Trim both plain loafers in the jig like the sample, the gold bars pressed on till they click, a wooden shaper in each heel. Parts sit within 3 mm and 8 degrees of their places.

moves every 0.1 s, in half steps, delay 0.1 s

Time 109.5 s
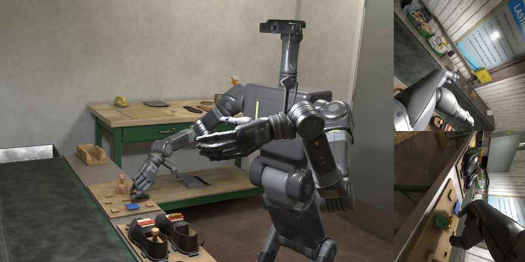C515 R445666643430568479526498404035t515513624i515581626m506544574r490541566l479539560e514621739 L511566501417512555550471581096t515512623i521394624m504394625r487393622l472396602e600616527

R502512499t500501500i500499500m499500500r500499500l501500500
R500510500500502500500t500506499i500495499m500500499r500500499l500500499
R500508500t500499500i500501500m500500501r500500501l500500501
R500510500
R501510502
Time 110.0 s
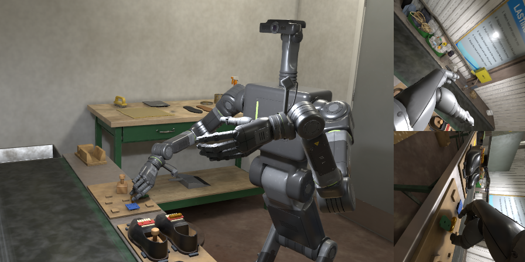C515 R445669643430568480525498403027t515518624i515576625m506544574r490540565l479539559e515623738 L511566501417512555550471581096t515512623i521394624m504394625r487393622l472396602e600616527

R500508503
R499506506
R500506507l500500499
R499504506
hold
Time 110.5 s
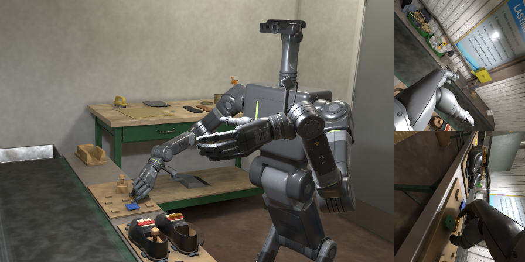C515 R445671644430568480525498403030t515515624i515578626m506544575r490540566l478539560e515623738 L511566501417512555550471581096t515512623i521394624m504394625r487393622l472396602e600616527

hold
hold
Rt500505500i500495500
hold
R503498500t500505500i500495500
Rt500501500i500498500
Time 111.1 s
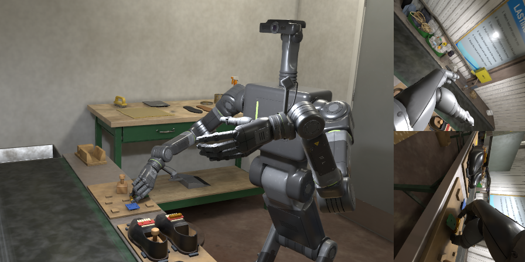C515 R445672644430568480525498403026t515518625i515575626m506544575r490540566l478539559e515622738 L511566501417512555550471581096t515512623i521394624m504394625r487393622l472396602e600616527

Rt500505499i500493499m500500499r500500499
Rt501511498i501488498m500500497r500500497l501500497
Rt501515497i502485497
Rm500500497r500500497
Rt501515497i502484497m500500497r500500497l501501497
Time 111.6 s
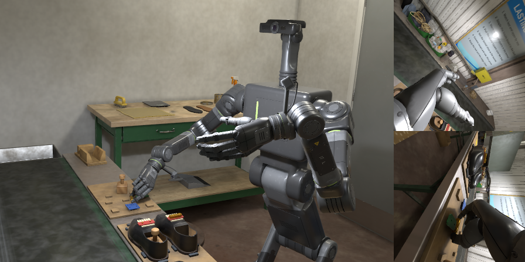C515 R445672644430568480525498403024t515519624i515574626m506544572r490540564l479539557e515622738 L511566501417512555550471581096t515512623i521394624m504394625r487393622l472396602e600616527

Rm500500497
Rm500500497r500500497
Rm500500497r500500497l500500498
hold
R502494499m500500497r500501497l500500498
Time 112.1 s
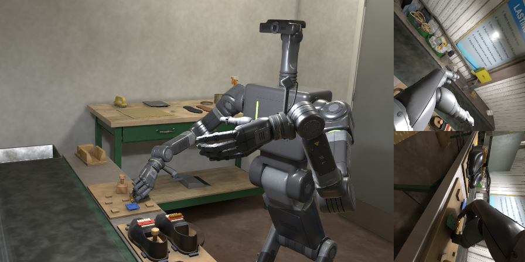C515 R445672644430568480525498403024t515520624i516573626m506544567r491540560l479540553e515622738 L511566501417512555550471581096t515512623i521394624m504394625r487393622l472396602e600616527

R502480499
R501464494m500500497l500501499e504504499
R507450475500502497500m500501498r499501499l500501499e502522486
R514444455499508491500
R515450442497522475500
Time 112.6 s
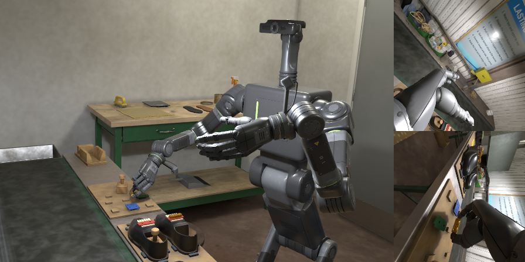C515 R446664641431569481524498403024t515520624i516573626m506544564r490542557l479541552e515624737 L511566501417512555550471581096t515512623i521394624m504394625r487393622l472396602e600616527

R513462436498534460500m500501499r500501499l500501499
R513472426497540451500
R515476418495542449500
R519478413496542446500
R520480412496542446500
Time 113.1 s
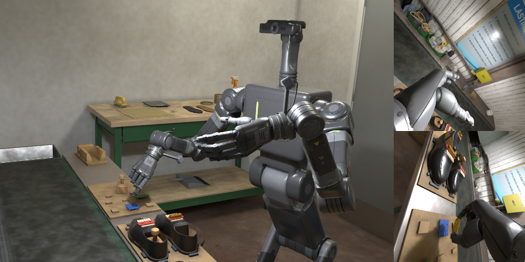C515 R451657623458591496491492401025t515520624i516573626m506545563r490543556l478542551e509639715 L511566501417512555550471581096t515512623i521394624m504394625r487393622l472396602e600616527

R521480409495542449500
R522480408494542450500e480516366
R522480410486540453500e501514381
R522482415474540457500
R524484416466542460500
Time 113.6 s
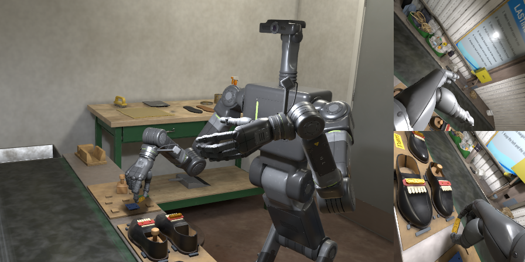C515 R457653600501600496453497412025t515520624i516573626m506545563r490543556l478542551e502645682 L511566500417512555550471581096t515512623i521394624m504394625r487393622l472396602e600616527

R524484416463542462500
R523486419464542464500e529512452
R521488423464542464500e512504482
R520492432464542464500e504504499
R518494440464540464500e510504503
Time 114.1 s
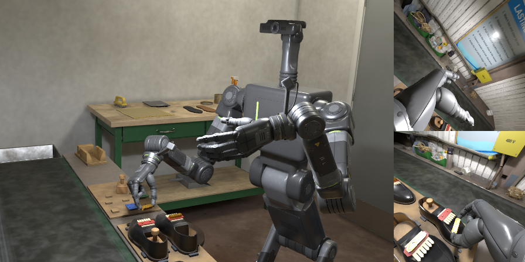C515 R464649577525588461423494437025t515520624i516573626m506545563r490543556l478542551e509648667 L511566500417512555550471581096t515512623i521394624m504394625r487393622l472396602e601616527

R517498446469534471500e512506496
R518498450476526478500e512504489
R515508462e506502491
R510512476495506496500e499498496
R503510490
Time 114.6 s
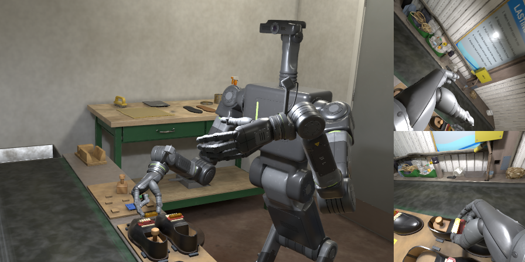C515 R468650563530573439410500456025t515520624i516573626m506545563r490543556l478542551e511649666 L511566500417512555550471581096t515512623i521394624m504394625r487393622l472396602e600616527

hold
hold
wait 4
R499498506
hold
hold
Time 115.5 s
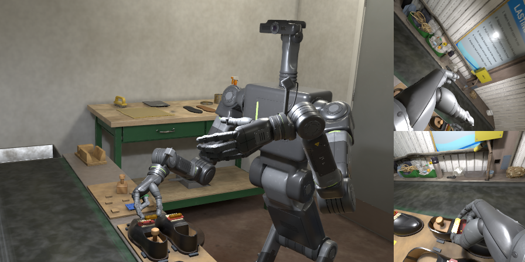C515 R468651562530573438410500457025t515520624i516573626m506545563r490543556l478542551e511649666 L511566500417512555550471581096t515512623i521394624m504394625r487393622l472396602e601616527

hold
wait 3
R494500505e487496507
R487502507e481492511
R484504509501500502500
R486504508
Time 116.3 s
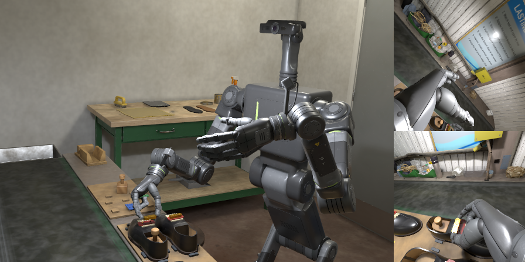C515 R467651563530573438410500457025t515520624i516573626m506545563r490543556l478542551e509648668 L511566500417512555550471581096t515512623i521394624m504394625r487393622l472396602e600616527

R492510506
R496512505
R498512504
R500510503
hold
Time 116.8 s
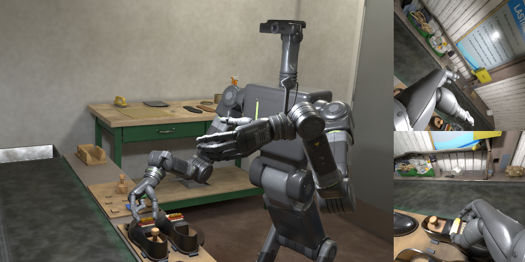C515 R465654564529573439410500457025t515520624i516573626m506545563r490543556l478542551e509648669 L511566500417512555550471581096t515512623i521394624m504394625r487393622l472396602e601616527

R501502502
hold
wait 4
Rt501508499i500492499
Rt499500500i500499500
Rt500499500i500501500
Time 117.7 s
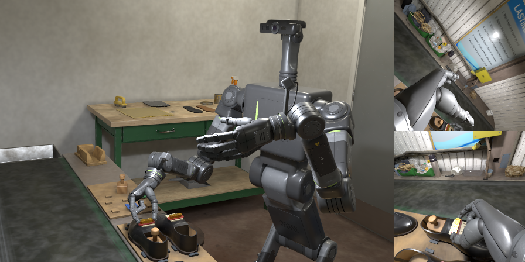C515 R465655564529573438410500457025t516520624i516573626m506545563r490543556l478542551e509648669 L511566500417512555550471581096t515512623i521394624m504394625r487393622l472396602e600616527

Rt500498500i501501500
Rt500498500i500502500
Rt500497500i500503500
Rt500497500i500504500
Rt500498500i500503500
Rm500499503r500499502l500499501
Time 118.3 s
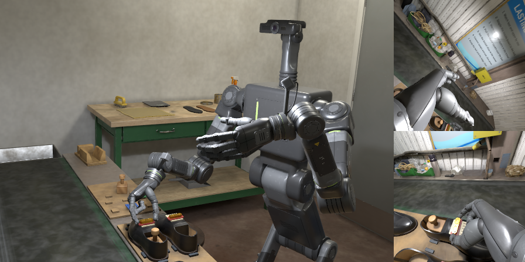C515 R465655564529573439410500457031t516515624i516578626m506545563r490543556l478542551e509648669 L511566500417512555550471581096t515512623i521394624m504394625r487393622l472396602e600616527

Rm500499506r500497503l500498505
Rt499500500i499500500r500498506l500499504
Rm500500506r500499504l501498504
R500492503m500500505r500500503l501499504
R500480503m500499505r500500502l501499504
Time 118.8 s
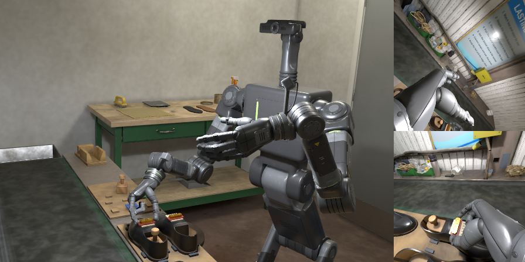C515 R465655564529573439410500457032t515514624i515579626m506544569r490540561l478540555e509648669 L511566500417512555550471581096t515512623i521394624m504394625r487393622l472396602e601616527

R505474504502500503500r500500502
R512474506508498504500r500500502l500500502
R521480509515498507500m500500501r500500502
R527486513520498510500r500500502
R529496513521498509500
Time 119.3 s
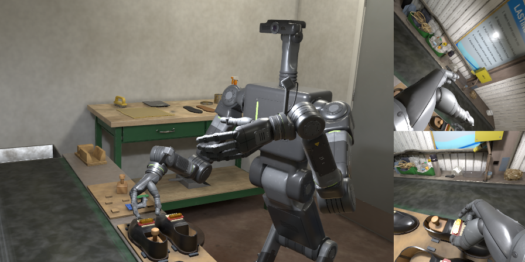C515 R467651565527577443410500456032t515514624i515579626m506543574r490540564l479539559e507647668 L511566500417512555550471581096t515512623i521394624m504394625r487393622l472396602e601616527

R525498511520496508500
R519502509515496507500
R511506505508498504500
R505512504
R504514502
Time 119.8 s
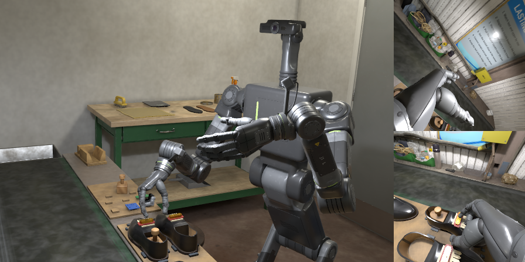C515 R472651567523586455411500455032t515514624i515579626m506543574r490540566l479539559e507647667 L511566500417512555550471581096t515512623i521394624m504394625r487393622l472396602e601616527

R502514503
R502520503
R501520502
hold
Ri499500499
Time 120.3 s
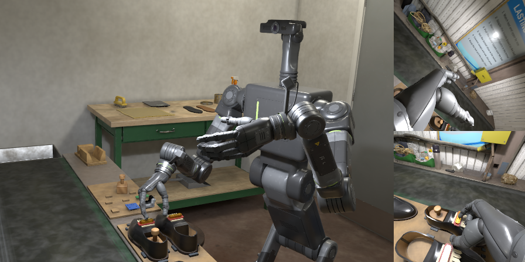C515 R472653568521586454411498455032t515514624i516579626m506543574r490540566l479539559e508648668 L511566501417512555550471581096t515512623i521394624m504394625r487393622l472396602e600616527

hold
hold
R504504502t500503500i499498501
R504490502t500505500i499496501
R501474504t500505500i499496501
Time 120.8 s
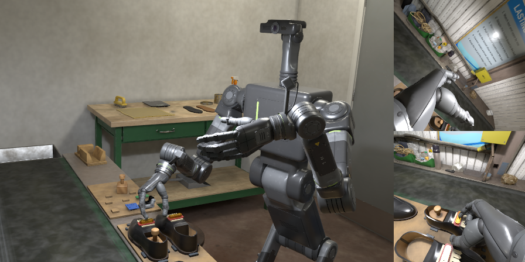C515 R472653567522586454411498455031t515515624i516579625m506543574r490540566l479539559e508648668 L511566501417512555550471581096t515512623i521394624m504394625r487393622l472396602e600616527

R497464510502502499500t500505500i500495500
R487462534503508500500t500501500i500499500
R479470560506518501500t500504499i500494499m500500499l500500499
R471478580511534502500t500501500i500497500m499500500l501500500
R468488589516550501500t500503500i500496500m500501500e500502520
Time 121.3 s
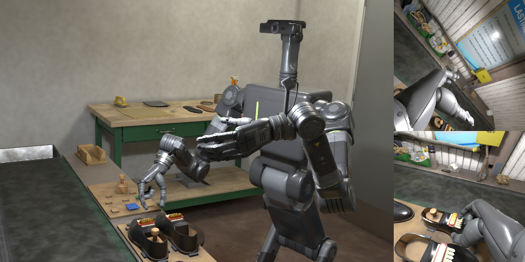C515 R470646573519588456408500460023t515521624i515574625m506543574r490540566l479539559e505646668 L511566500417512555550471581096t515512623i521394624m504394625r487393622l472396602e601616527

R463494596518554502500t501508499i501493499m500500498r500501498l500500499
R460500602518554502500t500501500i500498500m500500501r500500501l500500501
R460502602518552502500i500501500m500500501r500500501
R459502604517552503500t499496501l500500501
R457500605517550503500
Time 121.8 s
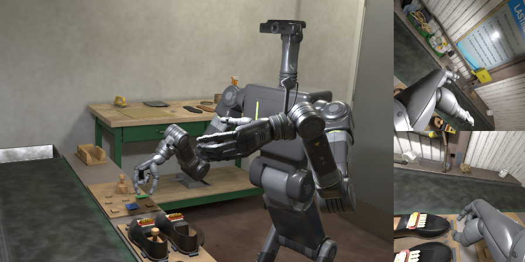C515 R460645598500593464400502504017t515525624i515569625m506543574r490540566l479539560e506647674 L511566500417512555550471581096t515512623i521394624m504394625r487393622l472396602e600616527

R457502605517550500500e489494525
R458500602515550497500e487492517
R455498599514550495500e523512471
R455500602514550492500e554524424
R459504601513550488500e552518408
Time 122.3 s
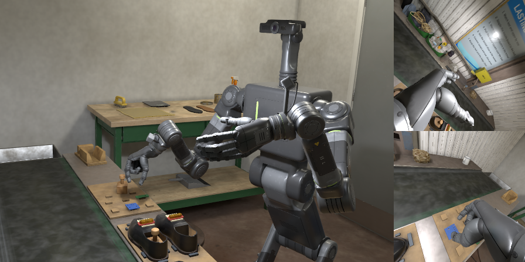C515 R448645625488597480412499547020t515522625i515571625m506544574r490540566l479539560e506647677 L511566501417512555550471581096t515512623i521394624m504394625r487393622l472396602e600616527

R460504602515550487500e526500422
R458502602515552489500e500488441
R458504599516554488500e484480450
R459506594516554488500e471476457
R464508583513544491500e466478477
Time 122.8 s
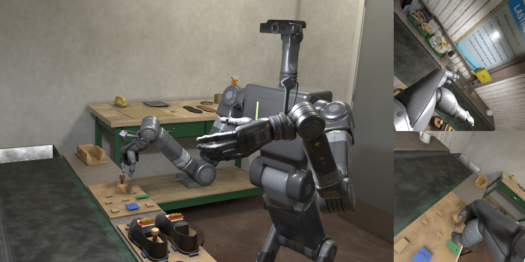C515 R437646651494600495441500581020t515522625i515571625m506544574r490540566l479539560e511647659 L511566500417512555550471581096t515512623i521394624m504394625r487393622l472396602e600616527

R470508568511532495500
R479512550506518498500
R488518528
R497514512
R501504504
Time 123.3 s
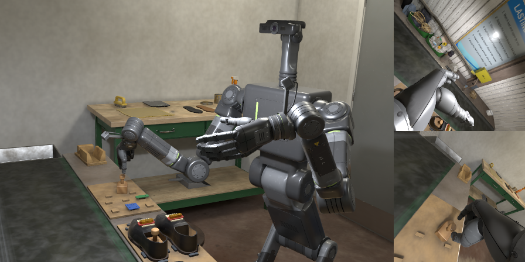C515 R430650666499600503463497593020t515522625i515571625m506544574r490540566l479539560e505644658 L511566501417512555550471581096t515512623i521394624m504394625r487393622l472396602e600616527

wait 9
R503498500
hold
hold
hold
hold
hold
hold
R501510502
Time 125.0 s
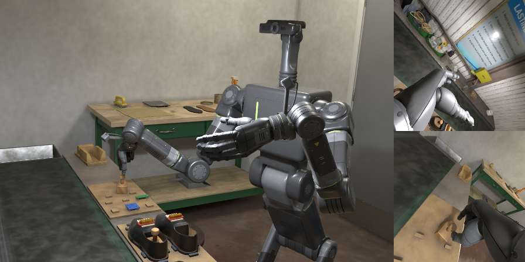C515 R430651666499600503463496593020t515522625i515571625m506544574r490540566l479539560e506645658 L511566501417512555550471581096t515512623i521394624m504394625r487393622l472396602e600616527

R501522502
R501528502
R501524502
R501514502
hold
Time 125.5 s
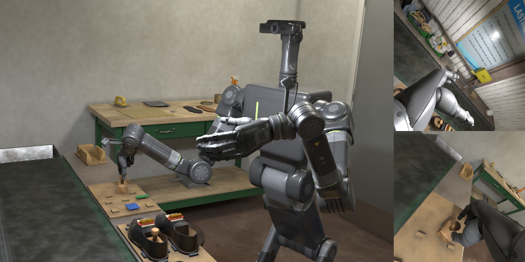C515 R430656667499600503463496593020t515522625i515571625m506544574r490540566l479539560e508646658 L511566501417512555550471581096t515512623i521394624m504394625r487393622l472396602e600616527

hold
Rt500505500i500498500
Rt500507500i500496500
hold
Rt500506500i499496500
Rt500505500i500496500
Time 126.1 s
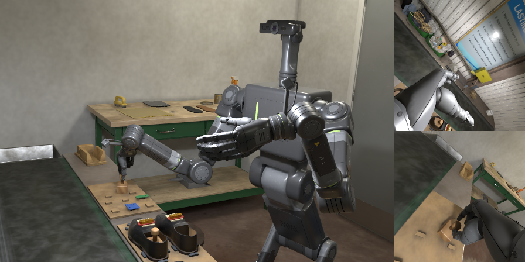C515 R430656666499600503463496593012t515528625i515568625m506544574r490540566l479539560e508646658 L511566501417512555550471581096t515512623i521394624m504394625r487393622l472396602e600616527

R501500502t500505500i500495500
Rt500501500i500499500
Rt501507498i501494499m500500499r500500499l500500499
Rt502513496i502489497m500500497r500500497l501500497
Rt502517494i502484495
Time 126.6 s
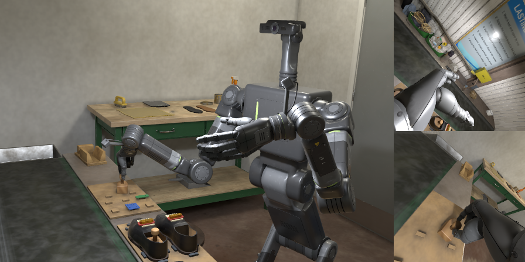C515 R430657666498600503463496593009t515531625i515565626m506544574r490540566l478539559e508646658 L511566500417512555550471581096t515512623i521394624m504394625r487393622l472396602e600616527

R501498502m500500497r500500497
Rt501516495i502483495m500500497r500500497l501500497
Rm500500497r500500497
Rm500500497r500500497
Rt502517495i503484495m500500497r500500497l500500498
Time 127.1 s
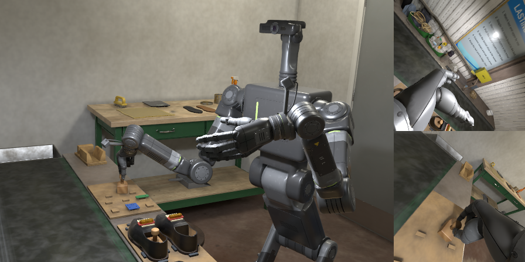C515 R430657666499600503463496593007t515532624i515564625m506544569r490540561l480539555e508646658 L511566501417512555550471581096t515512623i521394624m504394625r487393622l472396602e600616527

hold
R501490502m500500497r500501497l500501498
R501474502
R507456490500498500500m500500497l500501499
R521444470500494500500
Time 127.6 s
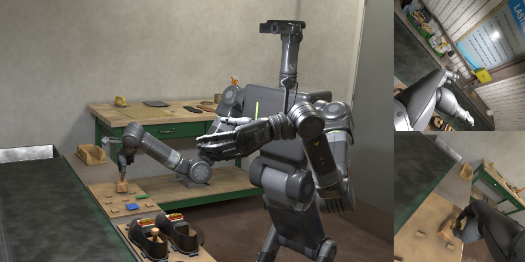C515 R431653666498600503463496593007t515532624i516565626m506544565r491541557l479540552e508646658 L511566501417512555550471581096t515512623i521394624m504394625r487393622l472396602e600616527

R530450456500478500500m500501498r499501499l500501499e511494470
R531462451500456500500
R533476449500440500500
R536482447500434500500
R540484442500432500500r500502499l500501499
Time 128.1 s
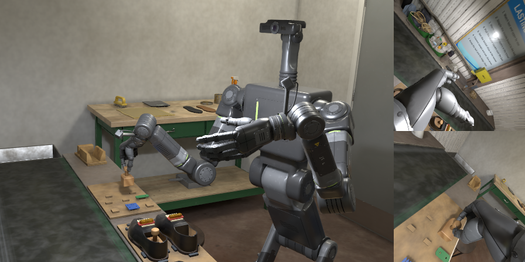C515 R438644654497600503435496575008t515532624i516565626m506545563r490541557l479541551e511646655 L511566500417512555550471581096t515512623i521394624m504394625r487393622l472396602e601616527

R542486435499432498500
R543488430499432498500e527514510
R545488428500432500500e523512511
R546488430500434500500e520510508
R545486428497434500500e514506502
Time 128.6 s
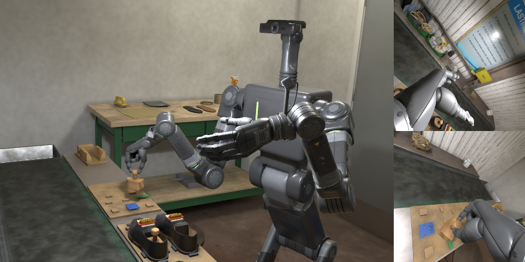C515 R449641637496600502403496524008t515532624i516565626m506545563r490543556l478542551e519650657 L511566500417512555550471581096t515512623i521394624m504394625r487393622l472396602e600616527

R545486428497432500500
R545486428499432498500
R545486428499434498500e481498521
R545486428497434500500e456494544
R544486431498432501500e438488554
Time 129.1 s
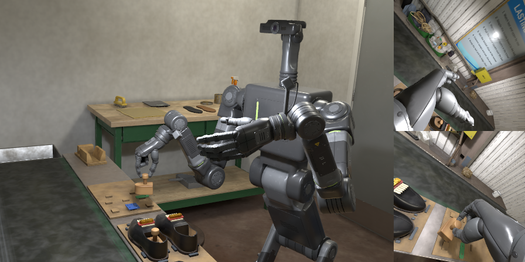C515 R460637617496600499406496465008t515532624i516565626m506545563r490543556l478542551e520651658 L511566500417512555550471581096t515512623i521394624m504394625r487393622l472396602e600616527

R543486432499434498500t503517495e432480546
R543486430499434498500e431472535
R543488430499434498500e448474510
R545488428499434498500
R545484428498432497500
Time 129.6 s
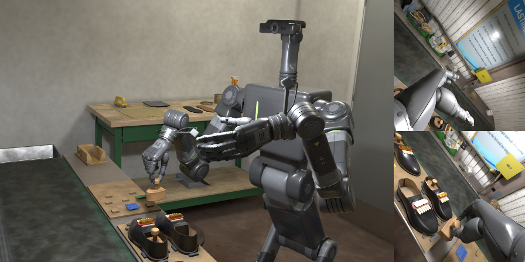C515 R471635599497600498442497418008t516532625i516565626m506545563r490543556l478542551e505646668 L511566501417512555550471581096t515512623i521394624m504394625r487393622l472396602e600616527

R545484426498432497500
R543486427497434500500e461466469
R542486428497434500500e459462468
R541486431499434498500e464460457
R541486431499432498500e465454454
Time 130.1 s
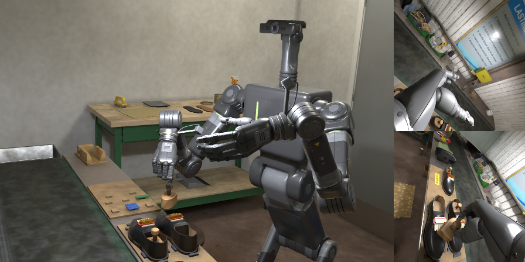C515 R483632579500600497499497400008t516532625i516565626m506545563r490543556l478542551e496639659 L511566500417512555550471581096t515512623i521394624m504394625r487393622l472396602e600616527

R539488435499434498500e465450454
R536490440499434498500e462442458
R533494447499434498500e464438460
R529498452497444500500e467438465
R530508449497460500500e477448465
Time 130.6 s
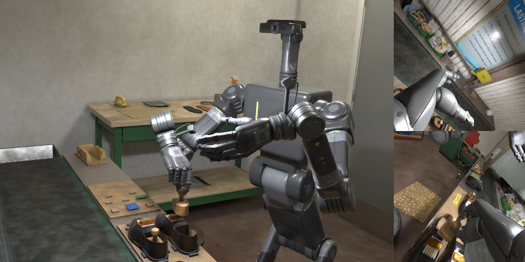C515 R493630563502600498555497417008t516532625i516565626m506545563r490543556l478542550e487625647 L511566500417512555550471581096t515512623i521394624m504394625r487393622l472396602e601616527

R525518460500478500500e484462477
R513526481e491484494
R502522496e496498505
R500512503
hold
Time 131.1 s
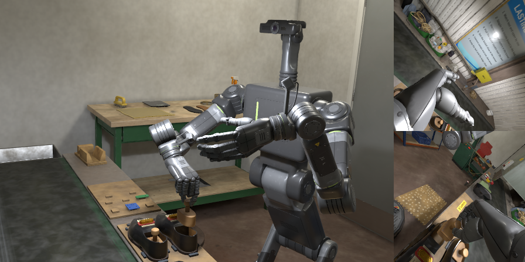C515 R497635556502600498567497425008t516532625i516565626m506545563r490543556l478542550e484617643 L511566500417512555550471581096t515512623i521394624m504394625r487393622l472396602e601616527

R500498503
hold
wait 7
R499498506
hold
hold
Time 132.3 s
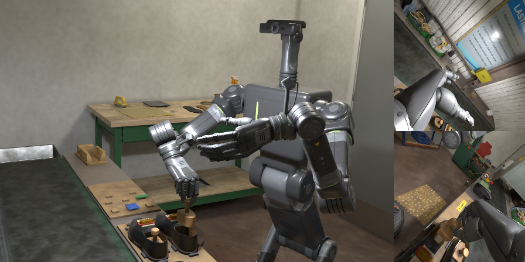C515 R497636556502600498566497425008t516532625i516565626m506545563r490543556l478542550e484618643 L511566500417512555550471581096t515512623i521394624m504394625r487393622l472396602e601616527

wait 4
R500508503499504498500
R499524506499508498500
R499544506500508500500
R499556506
R500554503
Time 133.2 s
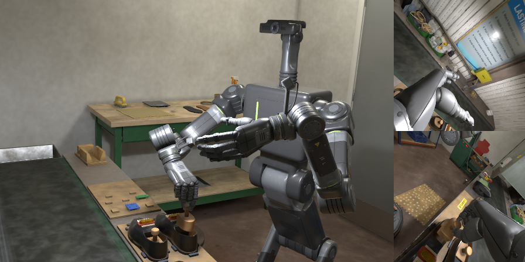C515 R497641556503600498563497423008t516532625i516565626m506545563r490543556l478542550e485621646 L511566500417512555550471581096t515512623i521394624m504394625r487393622l472396602e601616527

R500546503
R501532502
R502526503
R502520503
R500516503
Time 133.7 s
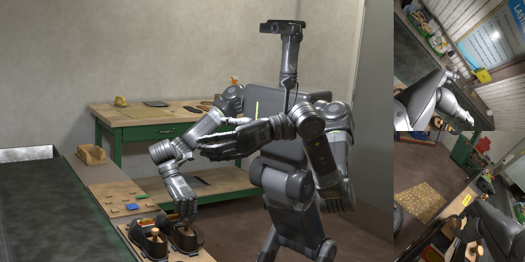C515 R497652556503600498563497422008t516532625i516565626m506545563r490543556l478542550e487625648 L511566500417512555550471581096t515512623i521394624m504394625r487393622l472396602e601616527

R500510503
R500502503
hold
hold
hold
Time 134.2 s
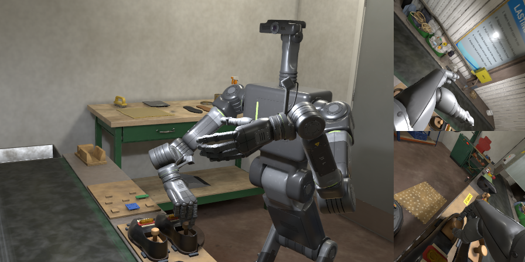C515 R497654556503600498563497422008t516532625i516565626m506545563r490543556l478542550e488626648 L511566500417512555550471581096t515512623i521394624m504394625r487393622l472396602e601616527

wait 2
Rt502508498i501492498
Rt499500500i500499500
Rt500499500i500501500
Rt500499500i500502500
Rt500499500i500502500
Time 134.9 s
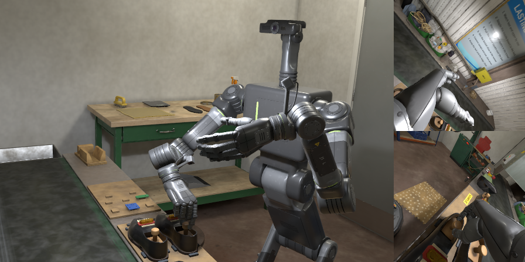C515 R497654556503600498563497422011t515530625i516566626m506545563r490543556l478542550e488626648 L511566500417512555550471581096t515512623i521394624m504394625r487393622l472396602e601616527

Rt500498500i500503500
Rt500491500i500507500m500499504r500498504l500498503
Rt500486499i500512499m500499506l500499503
Rt500482499i500516499r500498507l501498506
Ri499511500m500500506r500500504l501499503
Rm500500506r500500504l500500502
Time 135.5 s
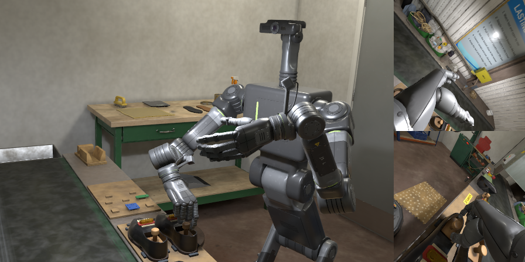C515 R497654556503600498563497422029t515517624i516579625m506544568r490541560l478540554e488626648 L511566500417512555550471581096t515512623i521394624m504394625r487393622l472396602e601616527

Rr500500502l500500502
Rr500500502
Rr500500502
Rl500500502
Rr500499501
R500490503r500499501
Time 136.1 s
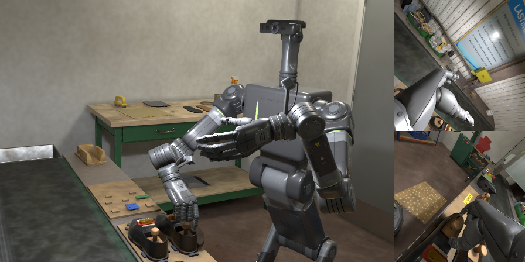C515 R497654556503600498563497422040t515509624i515584626m506544574r490541565l478540558e488626648 L511566500417512555550471581096t515512623i521394624m504394625r487393622l472396602e601616527

R500474503l501499501
R506454508
R516436518
R531426537
R548430557
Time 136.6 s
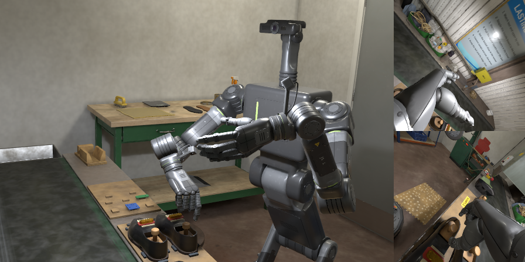C515 R499644558502600498563497422040t515509624i515584626m506544574r490540566l479539560e486624648 L511566500417512555550471581096t515512623i521394624m504394625r487393622l472396602e601616527

R561440572
R568448577
R564456572
R557462565
R546470553
